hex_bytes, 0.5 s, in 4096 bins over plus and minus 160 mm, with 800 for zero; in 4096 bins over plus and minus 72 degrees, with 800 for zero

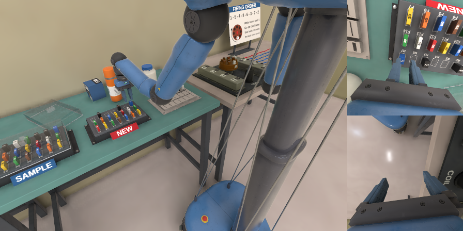R 638 567 1056, 0 100 0, -74 0 67, 94. L -293 517 882, -1 100 0, -83 0 -56, 25. Base. Camera 614, -4 60 80, 100 6 0

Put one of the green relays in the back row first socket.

8008008008008008000007ED2677FB7FF80880DBBE800800800
